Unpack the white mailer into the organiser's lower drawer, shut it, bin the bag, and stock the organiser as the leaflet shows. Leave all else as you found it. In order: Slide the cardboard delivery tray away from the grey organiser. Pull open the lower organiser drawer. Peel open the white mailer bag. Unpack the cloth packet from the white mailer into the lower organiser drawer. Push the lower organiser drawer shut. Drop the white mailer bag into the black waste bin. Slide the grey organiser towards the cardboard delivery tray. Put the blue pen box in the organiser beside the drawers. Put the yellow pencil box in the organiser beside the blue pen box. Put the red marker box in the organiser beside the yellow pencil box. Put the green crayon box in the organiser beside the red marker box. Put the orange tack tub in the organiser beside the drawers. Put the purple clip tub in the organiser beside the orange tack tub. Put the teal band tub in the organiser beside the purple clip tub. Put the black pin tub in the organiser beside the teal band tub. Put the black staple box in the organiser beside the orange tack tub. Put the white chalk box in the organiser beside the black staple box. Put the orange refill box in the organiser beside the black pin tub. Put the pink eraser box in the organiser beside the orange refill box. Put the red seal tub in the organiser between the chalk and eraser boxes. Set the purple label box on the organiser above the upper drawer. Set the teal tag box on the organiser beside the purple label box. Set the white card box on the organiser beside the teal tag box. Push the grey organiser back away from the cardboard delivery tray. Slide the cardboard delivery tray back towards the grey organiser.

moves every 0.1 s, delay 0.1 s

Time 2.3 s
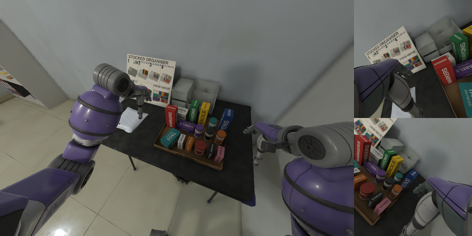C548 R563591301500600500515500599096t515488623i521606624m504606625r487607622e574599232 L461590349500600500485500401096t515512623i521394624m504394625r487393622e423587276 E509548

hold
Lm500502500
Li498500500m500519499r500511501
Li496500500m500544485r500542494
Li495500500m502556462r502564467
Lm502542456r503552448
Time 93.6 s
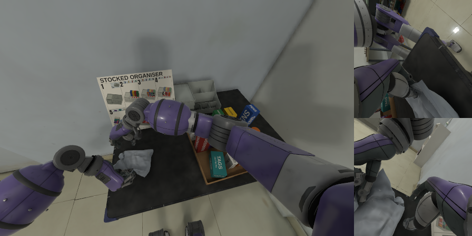C550 R440621314500600499400500492044t515518625i524577625m507577625r490540566e535572298 L450629285541577549448476582000t512459626i525452625m507448627r490457556e392577217 E489550

R509501500497517498500t500505500i500495500m500495500
R510502500497518498500
R510502499497518498500t500507498i500497499m499497499r500500499
R510501499497518498500t500501500i500498500m500498500r500501500
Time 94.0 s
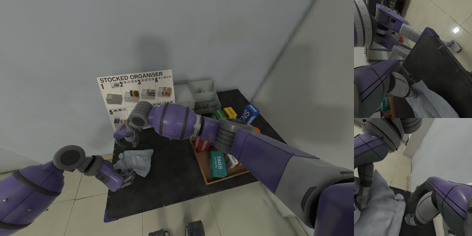C550 R445621313502600494402504520026t515527624i524569625m507569625r490540566e540575296 L450629285541577549448476582000t512459626i525452625m507448627r490457556e392577217 E489550

R509501499497518498500t500505499i500498500m500498500e508504497
R509501500497518498500t501509498i499496499m500496499r500501498
R510502500497518498500t500498500i500499500m500499500r500500501
R510502499497518498500r500499501
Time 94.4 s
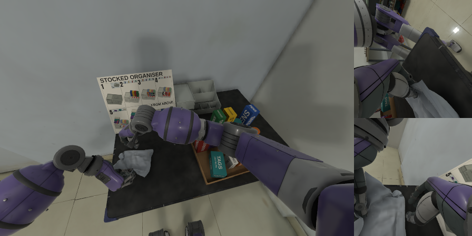C550 R449622313503599489410507543016t516534623i523565625m506565624r490541565e543577295 L450629285541577549448476582000t512459626i525452625m507448627r490457556e392577217 E489550

R509502499497518498500m500502501
R509503499497518497500
R509504499497518497500i500501500
R508504498497517498500
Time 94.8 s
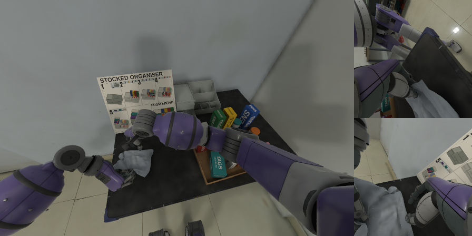C550 R453623312503599484426513566023t515527624i524566625m506566625r490540566e544580292 L450629285541577549448476582000t512459626i525452625m507448627r490457556e392577217 E489550

R508506498497517498500
R507509496497518498500
R505512495497517498500e496507493
R503514495498515498500
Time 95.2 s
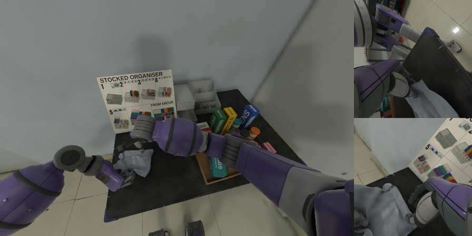C550 R456626311500598479446518582024t515527624i524566625m506566625r490540566e544584289 L450629285541577549448476582000t512459626i525452625m507448627r490457556e392577217 E489550

R502514496498512498500
R501513497499507499500
R500511499
R500511499500501500500
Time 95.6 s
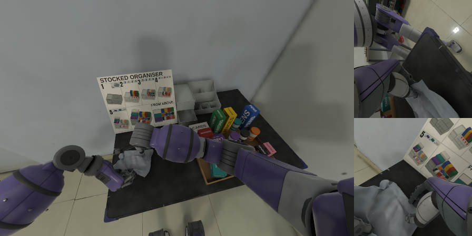C550 R457632309499597477459521589024t515527624i524566625m506566625r490540566e542587286 L450629285541577549448476582000t512459626i525452625m507448627r490457556e392577217 E489550

R500510500
R500506500
hold
Ri500501501
Rm500502501
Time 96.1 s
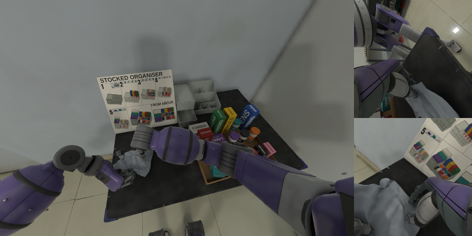C550 R456634310498597477460520589023t515527624i523565625m506565624r490540566e542588284 L450629285541577549448476582000t512459626i525452625m507448627r490457556e392577217 E489550

Ri500502501
R501503499501499500500
R501503499503499500500m500503502
R501503498505500500500i501503501
R501503498506500501500
R501503498506500501500
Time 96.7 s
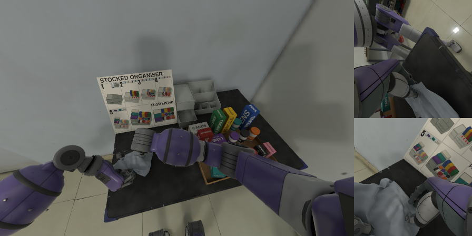C550 R456634309497599483459514590023t515527624i524565625m506566625r490540566e543589283 L450629285541577549448476582000t512459626i525452625m507448627r490457556e392577217 E489550

R501503499506500501500m500503501
R501502499505499501500i500503501
R500502499504499500500
Ri500503500
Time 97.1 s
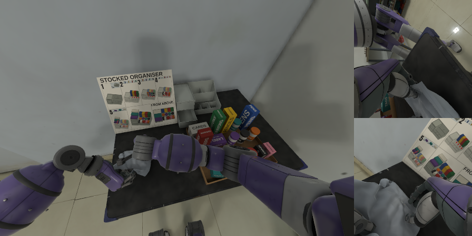C550 R457634309495600492458506591024t515527624i524566626m506567626r490540566e545590282 L450629285541577549448476582000t512459626i525452625m507448627r490457556e392577217 E489550

hold
Rm500501500
Rt499500501
Rt500502501i500498500m500498500
R500501501499500500500t500505499i500497499m500496499r500500499
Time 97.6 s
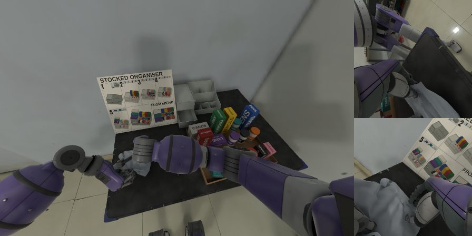C550 R456634309496600493459505591025t515527624i524567625m506568626r490540566e545590282 L450629285541577549448476582000t512459626i525452625m507448627r490457556e392577217 E489550

R500501503t501515496i499492498m500491497r500500497
R500501503t502524491i498487496m499487495
R499501502t502523491i498488496m499488495r500500497
R499500502t502516493i499491497m500492497r500500497
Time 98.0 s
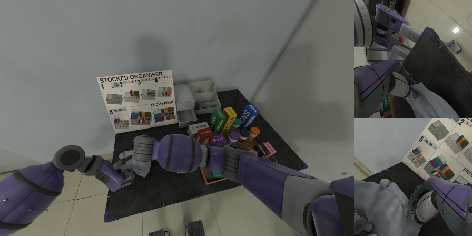C550 R456635310496600492459506591000t516545620i522558623m506557622r490540564e544589282 L450629285541577549448476582000t512459626i525452625m507448627r490457556e392577217 E489550

R499500502t501509496i500493498
Rt501508497i500494499r500500497
Rt500506498m500496499r500500497
Rt500503500i499496500m500497500
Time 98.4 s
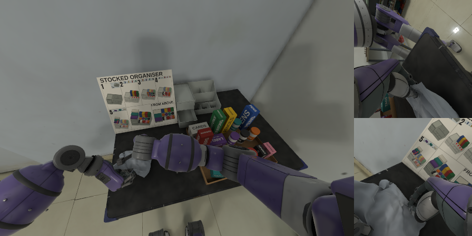C550 R456635311496600492459506591000t517547619i523556623m506555622r490540561e544589282 L450629285541577549448476582000t512459626i525452625m507448627r490457556e392577217 E489550

Rt499500501i499497500m500499501r500501497
Rm500498500 Lt505473490i495510496m498514493
Rt501510496i499492497m499493498r500501499 Lt506467486i494513494m497517491
Rt502516493i499489496m499491496r500502499 Lt506466485i494514493m498517490
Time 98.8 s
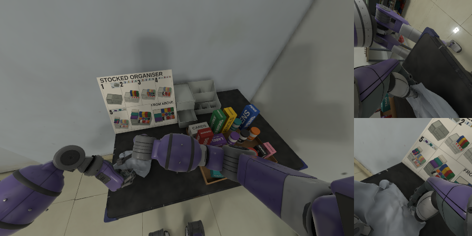C550 R456635311496600492458506591000t516545621i523556624m506555623r490541557e544589282 L450629285541577549448476582000t512459626i524452625m507448627r490457556e392577217 E489550

Rm499491496 Lt507465485
Rt501516492i498489496 Li494512494
R500498502t501517492m500491496
R500494504 Li494512494
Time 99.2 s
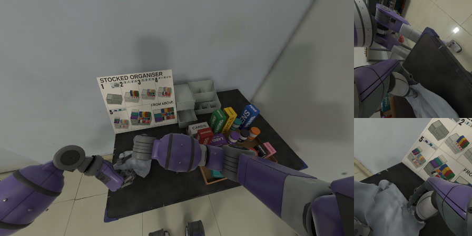C550 R456635311496600492459506591000t517546621i524555624m506553623r490543556e544589282 L450629285541577549448476582000t512458625i525454624m506448627r490457556e392577217 E489550

R500492505t502518491i497489495 Li496515493
R500493505t502519491m499490495
R500493505i498489496 Li495513494
R500493504m498490495
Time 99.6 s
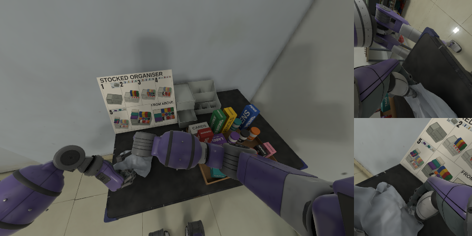C550 R456632313496600492458506591000t517545621i523554624m507553624r490543556e544588284 L450629285541577549448476582000t510457625i523453625m506447627r490457556e392577217 E489550

Re500496505
Ri497488495m498489494
R501500501t501520490
hold
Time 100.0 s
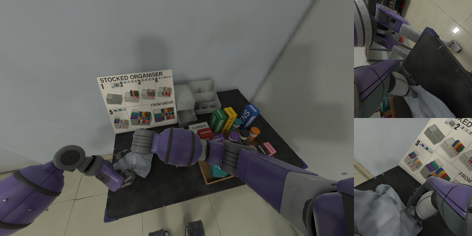C550 R456630314496600492458506591000t517545622i524554625m506551624r490543556e544587285 L450629285541577549448476582000t510457625i524454624m506447627r490457556e392577217 E489550

R500500500
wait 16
R500499501
R501499504
R501499506
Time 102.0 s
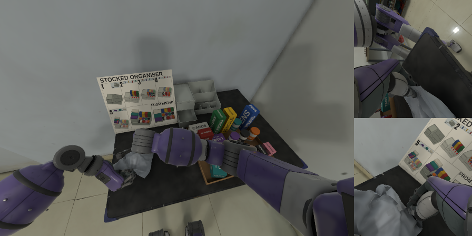C550 R456630314496600492458506591000t517545622i524554625m506551623r490543556e544587285 L450629285541577549448476582000t510457625i524454624m506447627r490457556e392577217 E489550

R501499506
R501498506
R502498507
R502498508
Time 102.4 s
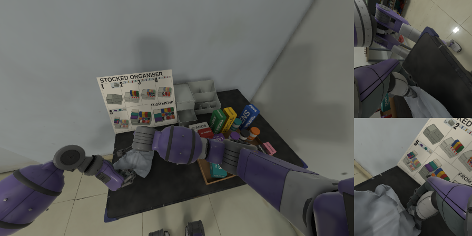C550 R456630316496600491458506591000t517545622i524553625m506551623r490543556e544586286 L450629285541577549448476582000t510457625i524454624m506447627r490457556e392577217 E489550

R502498508
R502498508
R502498508
R502498508
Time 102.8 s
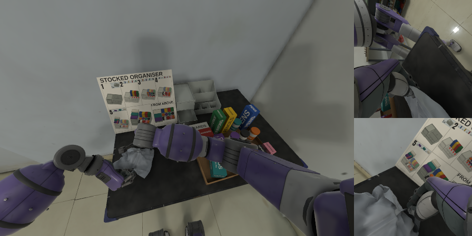C550 R457629318496600491458506591000t517545622i523553625m506551623r490543556e545586287 L450629286541577549448475582000t510458625i524454624m506447627r490457556e392577217 E489550

R502498508
R502498507
R502498507
hold
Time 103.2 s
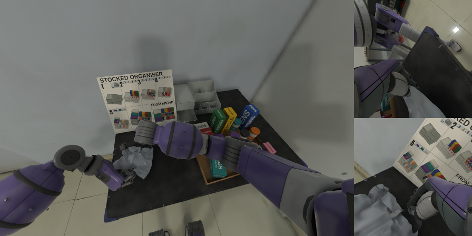C550 R458628321496600492458506591000t517545622i524553625m506551623r490543556e545585288 L450629285541577549448476582000t510457625i524454624m506447627r490457556e392577217 E489550

hold
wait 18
R501500503
R501500506
R501499507
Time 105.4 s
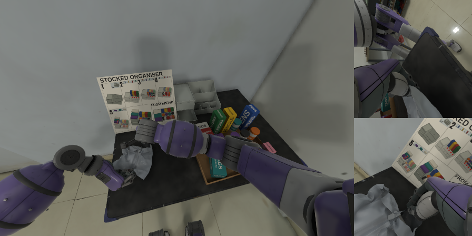C550 R458628322496600492458506591000t517545622i524553625m506551623r490543556e545585288 L450629285541577549448476582000t510457625i524454624m506447627r490457556e392577217 E489550

R501499506
R502499506
R502499505
hold
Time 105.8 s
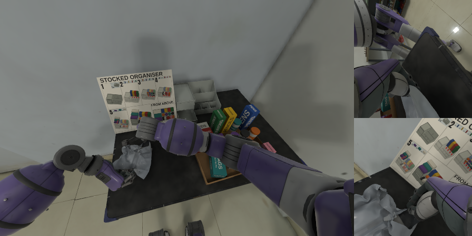C550 R458628324496600492458506591000t517545622i524553625m506551623r490543556e545584289 L450629285541577549448476582000t510457625i524454624m506447627r490457556e392577217 E489550

hold
hold
hold
hold
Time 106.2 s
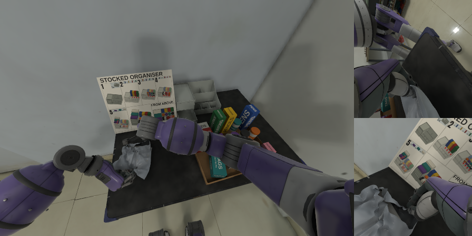C550 R459628324496600492459506591000t517545622i524553625m506551623r490543556e545584289 L450629285541577549448476582000t510457625i524454624m506447627r490457556e392577217 E489550

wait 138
R500507500
R500513501
R501514501
R501511500m499491495
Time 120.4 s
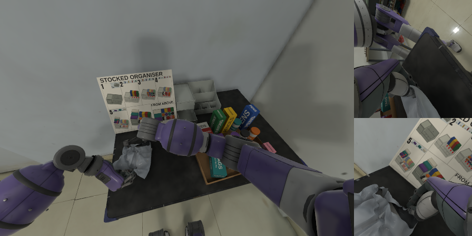C550 R459631324496600492458506591000t517545622i523553625m506551623r490543556e545585288 L450629285541577549448476582000t510457625i524454624m506447627r490457556e392577217 E489550

R501507500t500512494i498494497m500496497r500499502
Rt498496500i500504499m500506500r500498506
Rt498485503i500511501m501514502r500498508
Rt497482503i500511501m501514502r500500506
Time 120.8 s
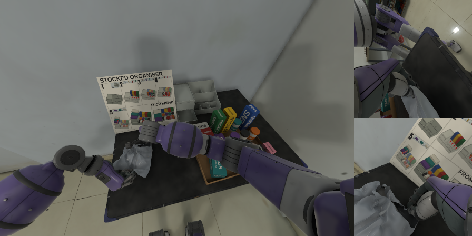C550 R459634324496600492458506591000t517544622i523556624m506554623r490541560e545586287 L450629285541577549448476582000t510457625i524454624m506447627r490457556e392577217 E489550

Rt498485502i500509501r500499505
Rt500494500i500503500
Rt500499500
hold
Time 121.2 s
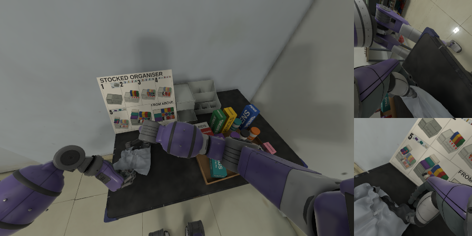C550 R459634325496600492459506591023t515528624i523566625m507566625r490540566e545586287 L450629285541577549448476582000t510457625i524454624m506447627r490457556e392577217 E489550

Rm500499500
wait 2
R500498500t500497500i500503500m500503500
R505485501t500491500i500509500m500509500
R512472501500498499500t500497500i500503500m500503500e513490510 L500498500
R526468499502493499500t500494500i500505500m500506500e530487512 L501490502496498499500
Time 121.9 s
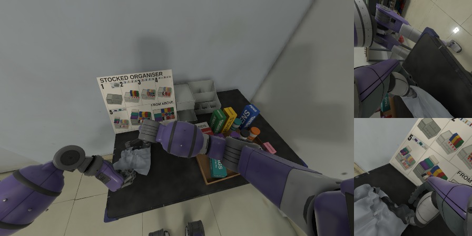C550 R460631325496600492458506591028t515525624i523569625m507568625r490540566e546585288 L450629285541577549448476582000t510457625i524454624m506447627r490457556e392577217 E489550

R539468496504487499500t500491500i500508500m500509500 L501481505492496497500
R546472494504484498500t500487500i500513500m500514500 L501475508489495496500
R545474494504484498500 L501472510487495496500
R538480495503487499500 L501471511487495496500
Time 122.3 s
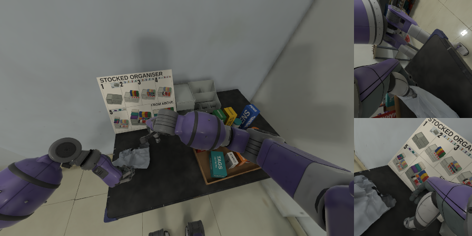C550 R474618323498600497444502583048t515515624i523578625m507579625r490540566e563579291 L450622287542580543443486581000t510457625i524454624m506447627r490457556e391576221 E489550

R527486496502490499500 L501474511489495497500
R514493498 L501476511490496497500
R504498499500498500500 L501477512491496497500
L501478513491496497500
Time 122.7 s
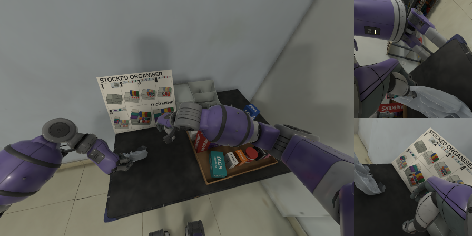C550 R487611322500600500433500574059t515510624i523584625m507585625r490540566e577574290 L451611291543585531437503578000t511457625i524454624m506447627r490457556e392576230 E489550

L501479514491496497500
L501479514492496497500
L501480513492496497500
L501482512493497498500
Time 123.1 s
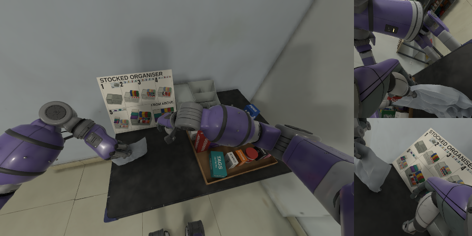C550 R487611322500600500432500574059t515510624i523584625m507585625r490540566e577574290 L451600297546586522433518572000t511457625i524454624m506447627r490457556e394575240 E489550

L501485510494497498500
L501491506
hold
L500499500500500500500
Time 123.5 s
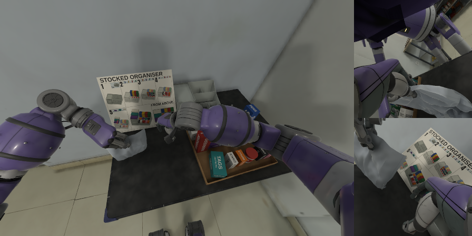C550 R487611322500600500432500574059t515510624i523584625m507585625r490540566e577574290 L452595300547587517431524568000t511457625i524454624m506447627r490457556e396574244 E489550

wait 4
Rt501498500i500502500m499498500
Rt501493501i498509501m498485494
Rt500485500i494516500m498467477
Rt500482499i494515499m500464460
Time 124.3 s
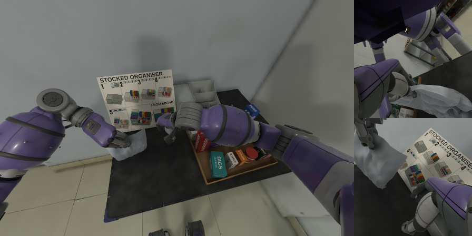C550 R487611322500600500432500574062t515503625i521593626m504568618r490540566e577574290 L452595300547587517431524568000t511457625i524454624m506447627r490457556e396574244 E489550

Rt500485498i494513498m502476458
hold
hold
Rm500499496
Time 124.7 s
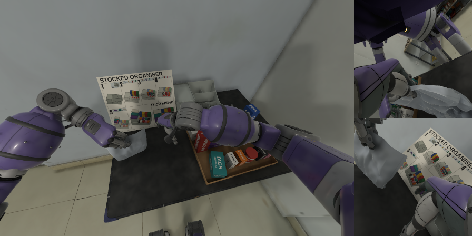C550 R487611322500600500432500574071t515488623i516605624m506544576r490540566e577574290 L452595300547587517431524568000t511457625i524454624m506447627r490457556e396574244 E489550

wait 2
R500499500i500498501
R499497499497502504500t500505501i500488502
R498495498494504509500t500511502i500482502
R497494497492505513500t500512501
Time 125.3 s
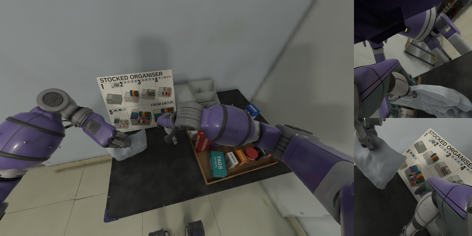C550 R486610321496600497434499575065t515491624i516598626m506543574r490540566e579574289 L452595300547587517431524568000t511457625i524454624m506447627r490457556e396574244 E489550

R497492497491506515500t500513500i500490499e512501491
R497492496491507515500t500510500i500490500e512501490
R496492496491507515500t499511500i499488500e511503489
R496493495491507516500t500512500i500488500
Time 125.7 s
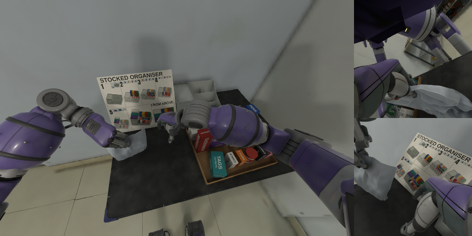C550 R484607320476596487441496580044t515504625i516584625m506543574r490540566e582575286 L452595300547587517431524568000t511457625i524454624m506447627r490457556e396574244 E489550

R496493495491507516500t500510500i500495500
R496493496491506515500t500509500i500496500 L500500500
R496494496490506516500t500500499i500496500
R495494495490507516500t501508498i501486497m500500498r500501498
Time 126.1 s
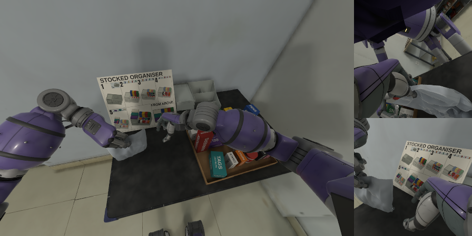C550 R481604317454586478450495586027t515517625i515574626m506543574r490540566e586577280 L452595300547587517431524568000t511457625i524454624m506447627r490457556e396574244 E489550

R493494494491507516500t500502500i500499500m500501500r500501500
R490494492491506515500t500506500i500496499r500500499
R488494491491506514500t499500501i499507501m500500501r500500501
R484496490493505511500
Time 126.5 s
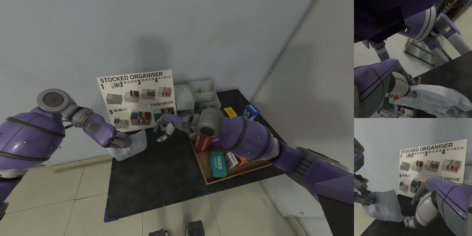C550 R478601315433569472460497591020t515521624i516568625m506544574r490541566e588581274 L452595300547587517431524568000t511457625i524454624m506447627r490457556e396574244 E489550

R481498490495504508500t500499500
R479500490
R479501491
R480502491
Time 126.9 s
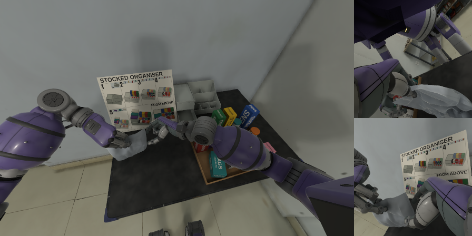C550 R469599310423557471465500594021t515521624i515572625m506543574r490540566e582588270 L452595300547587517431524568000t511457625i524454624m506447627r490457556e396574244 E489550

R480501491
R481501491
R482501492
R489501495500500501500
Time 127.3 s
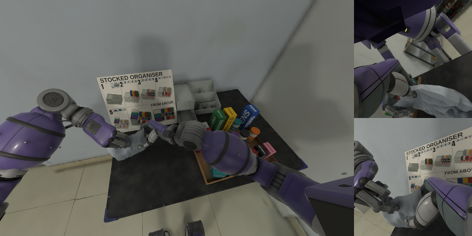C550 R461600306423558471465500594021t515521624i515572625m506543574r490541566e574593268 L452595300547587517431524568000t511457625i524454624m506447627r490457556e396574244 E489550

hold
hold
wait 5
Rt500505500i500496500
Rt500511500i500490500
